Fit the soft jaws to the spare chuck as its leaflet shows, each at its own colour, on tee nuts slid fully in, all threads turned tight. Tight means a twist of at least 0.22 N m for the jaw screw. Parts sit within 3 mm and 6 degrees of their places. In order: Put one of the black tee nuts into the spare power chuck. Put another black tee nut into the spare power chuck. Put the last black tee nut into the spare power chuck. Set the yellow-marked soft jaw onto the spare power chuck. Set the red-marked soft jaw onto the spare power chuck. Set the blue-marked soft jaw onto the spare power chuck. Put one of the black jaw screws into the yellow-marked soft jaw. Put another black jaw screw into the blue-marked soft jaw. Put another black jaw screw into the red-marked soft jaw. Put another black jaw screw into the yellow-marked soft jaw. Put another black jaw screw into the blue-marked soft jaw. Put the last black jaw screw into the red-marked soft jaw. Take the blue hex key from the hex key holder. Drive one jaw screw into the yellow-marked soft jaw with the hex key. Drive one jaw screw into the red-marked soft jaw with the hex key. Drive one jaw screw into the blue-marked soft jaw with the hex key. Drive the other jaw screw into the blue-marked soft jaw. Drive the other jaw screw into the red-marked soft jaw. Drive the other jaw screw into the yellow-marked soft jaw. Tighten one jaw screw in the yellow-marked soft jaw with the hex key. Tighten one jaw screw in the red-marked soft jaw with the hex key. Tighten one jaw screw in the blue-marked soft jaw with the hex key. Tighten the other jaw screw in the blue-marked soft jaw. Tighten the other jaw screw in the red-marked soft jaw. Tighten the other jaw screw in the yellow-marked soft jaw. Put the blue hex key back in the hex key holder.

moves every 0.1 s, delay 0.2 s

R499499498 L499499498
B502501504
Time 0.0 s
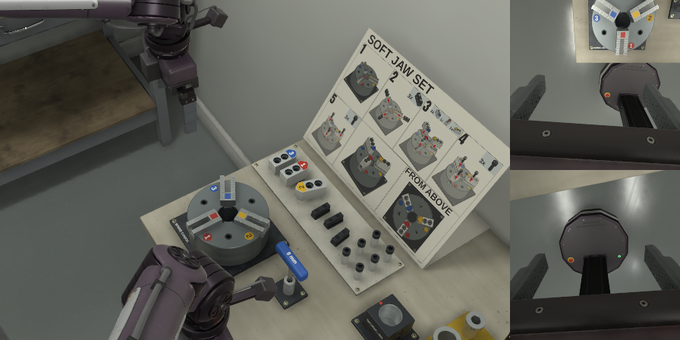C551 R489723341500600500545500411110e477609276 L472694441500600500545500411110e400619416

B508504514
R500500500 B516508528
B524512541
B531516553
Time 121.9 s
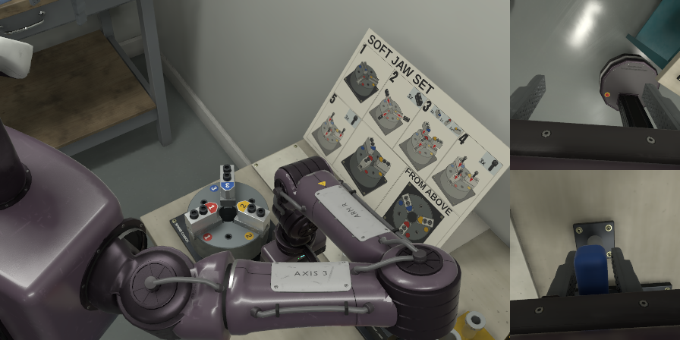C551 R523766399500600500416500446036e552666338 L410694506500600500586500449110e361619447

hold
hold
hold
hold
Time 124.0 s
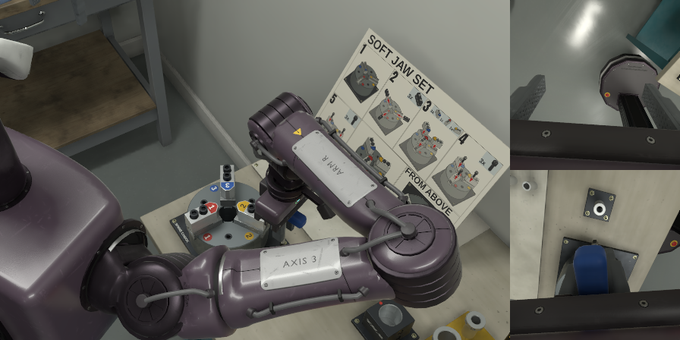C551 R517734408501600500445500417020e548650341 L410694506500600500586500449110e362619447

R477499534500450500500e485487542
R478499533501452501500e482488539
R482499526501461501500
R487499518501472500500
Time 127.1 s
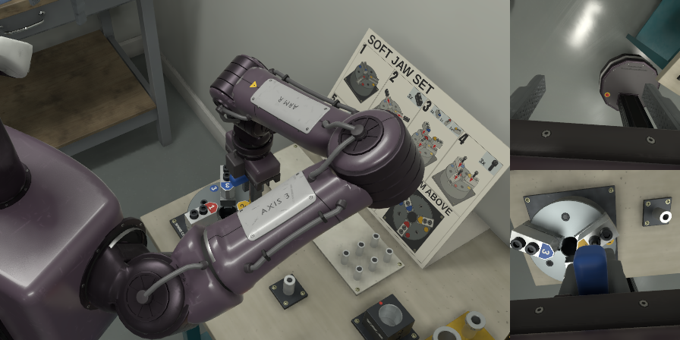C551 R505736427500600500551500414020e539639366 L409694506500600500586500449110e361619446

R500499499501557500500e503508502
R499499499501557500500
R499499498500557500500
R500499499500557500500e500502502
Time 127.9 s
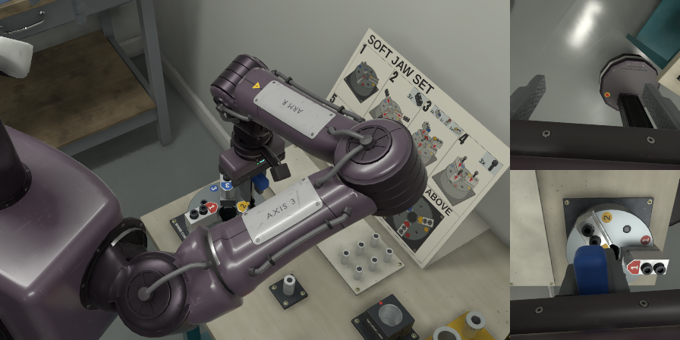C551 R505735426500600500414500449020e541643366 L409694506500600500586500449110e361619446

R500500499500557500500
R499499499500557500500e501503502
R499499499500557500500e498496502
R500499499500557500500e498497502
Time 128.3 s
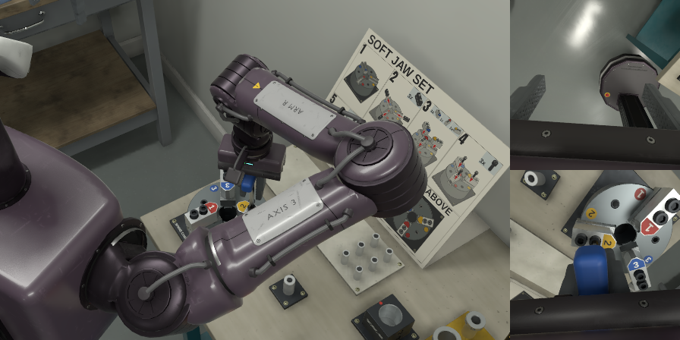C551 R504736426500600500406500535020e541644366 L409694506500600500586500449110e361619446

R500499498500558500500
R499499498500558500500e500501501
R499499499500558500500e497496502
R500499499500557500500
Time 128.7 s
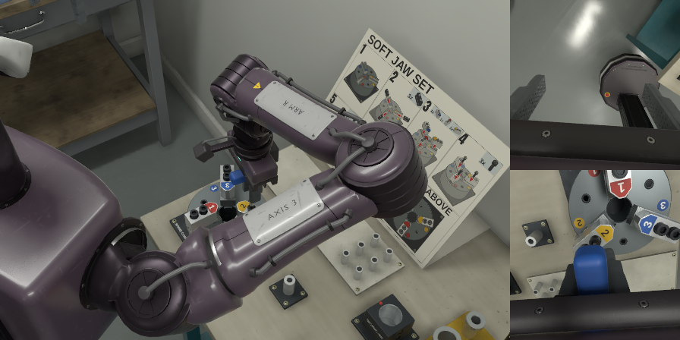C551 R504736426500600500468500595020e542644366 L409694506500600500586500449110e361619446

R500499499500557500500e500501502
R500500499500557500500e498496502
R499499499500558500500
R499499499500558500500e502505502
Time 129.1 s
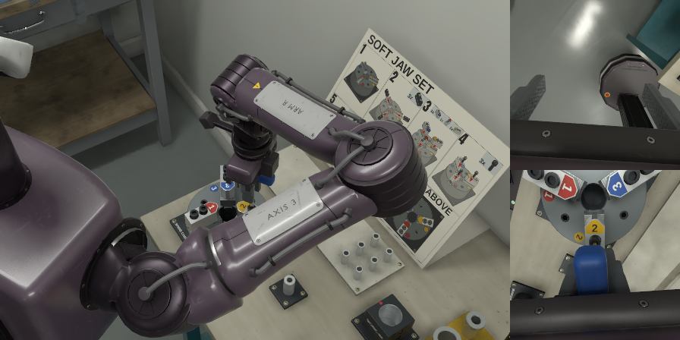C551 R505736427500600500553500585020e541644366 L409694506500600500586500449110e361619446

R500500499500557500500e498497501
R500499499500553501500
R499496499500532500500e500499500
R500494499500505500500e498495500
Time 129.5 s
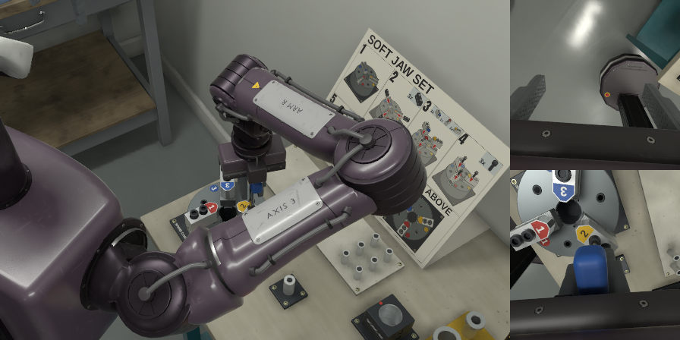C551 R505736427500600500599500514020e541643366 L409694506500600500586500448110e361619446

R499494499500475500500e498494500
R499498498500453500500e497494501
R500499498500445500500
R501499499500444500500e495492501
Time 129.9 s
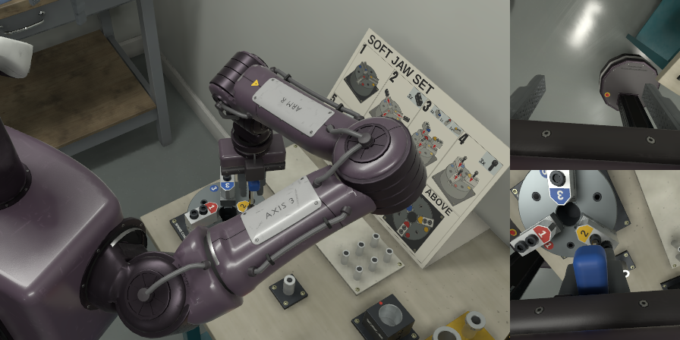C551 R504734427500600500597500523020e541642366 L409694506500600500586500449110e361619446

R500499499501443500500
R500499498500443500500
R500499498500443500500
R500499498500443500500
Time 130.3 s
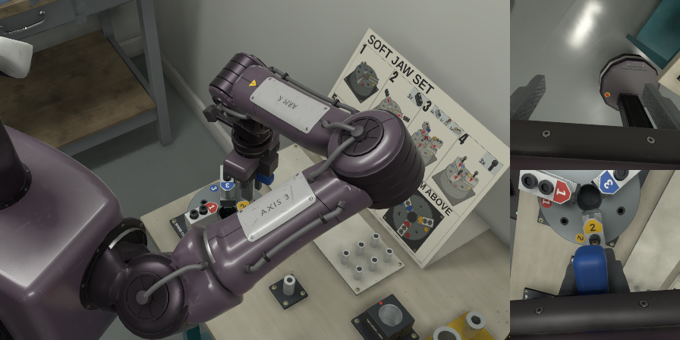C551 R504734427500600500545500589020e539639365 L409694506500600500586500449110e361619446

R500500498501443500500
R500499499501443500500e493490501
R500499499500443500500e495493503
R499499499500443500500e499501503
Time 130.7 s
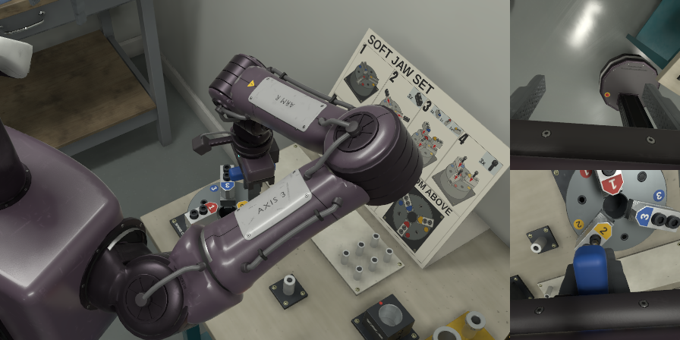C551 R504734426500600500460500592020e538636365 L409694506500600500586500449110e361619446

R500500499500443500500
R501499498500443500500e499500501
R500498498501443500500
R500499498501443500500
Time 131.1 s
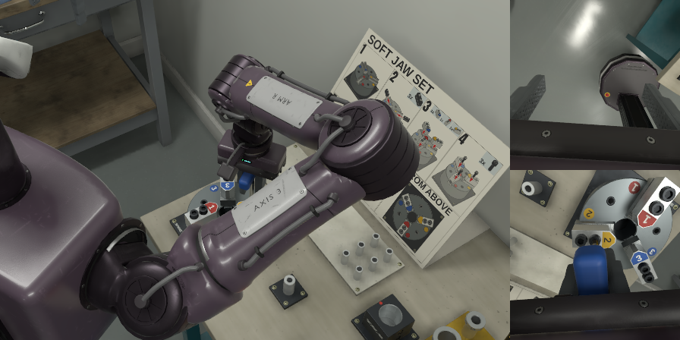C551 R505734427500600500404500527020e536634365 L409694506500600500586500449110e361619446

R500499499500443500500e502504504
R500499499500443500500
R500500499500443500500
R500500499500443500500e499501503
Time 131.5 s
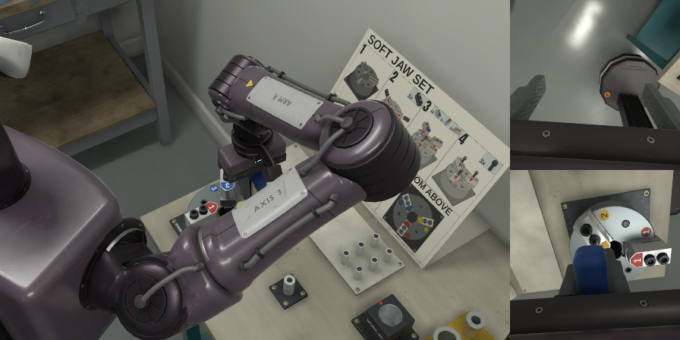C551 R504734426500600500418500443020e537634365 L409694506500600500586500449110e361619446

R500499499500443500500
R500499499500443500500
R500499499500443500500
R500500498500446500500
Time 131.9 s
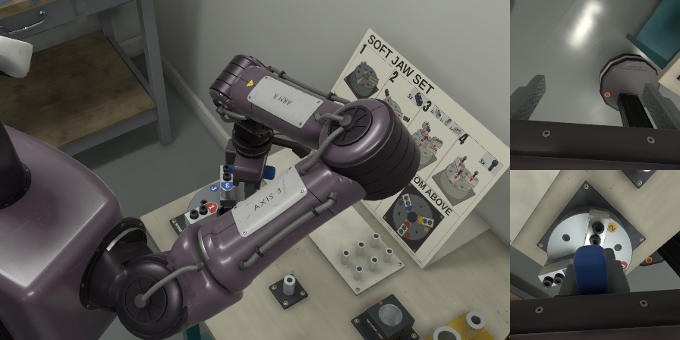C551 R505734427500600500491500400020e536634365 L409694506500600500586500449110e361619447

R500502499500467500500
R500504499
R500503499500498500500
hold
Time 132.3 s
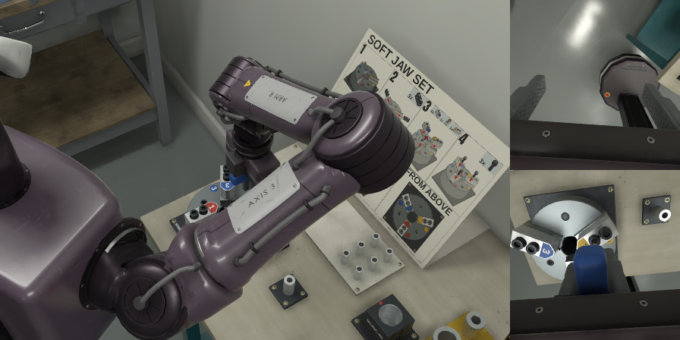C551 R505735427500600500551500414020e534631365 L409694506500600500586500449110e361619446

hold
hold
R500499498501525500500
R500499498501550500500
R500500499500556500500e504509503
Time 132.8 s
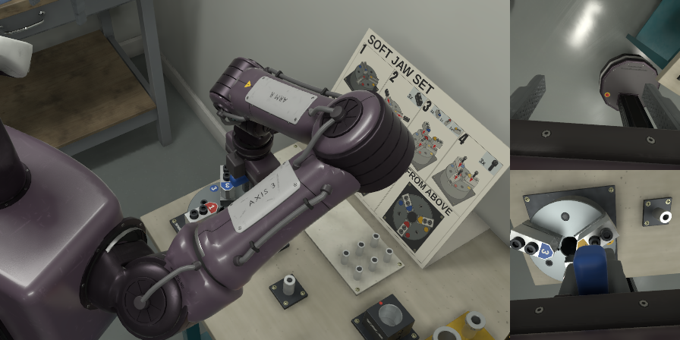C551 R505736427500600500552500414020e534632366 L409694506500600500586500449110e361619447

R500500499500557500500
R499500498500557500500
R499500498500557500500e505509502
R500500499500557500500
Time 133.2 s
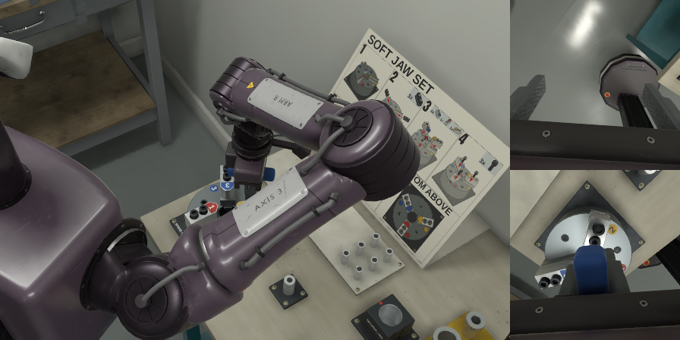C551 R505736427500600500473500404020e537636366 L409694506500600500586500449110e361619446

R500500499500558500500
R499499498501558500500e505509501
R499499498501557500500
R500500499500557500500
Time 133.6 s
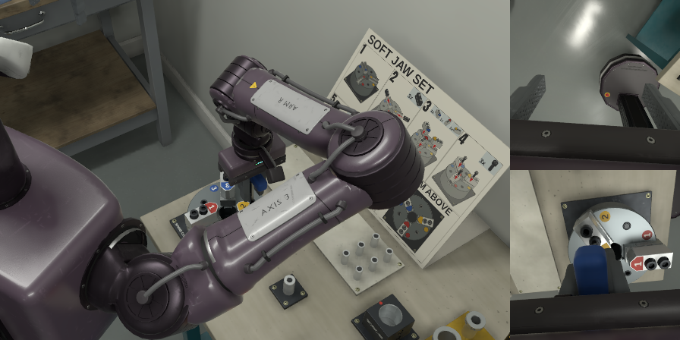C551 R505736426500600500409500460020e540640366 L409694506500600500586500449110e361619446

R500500499500558500500e502507503
R499499499500558500500
R499499499500557500500e498498503
R500499499500557500500e498496502
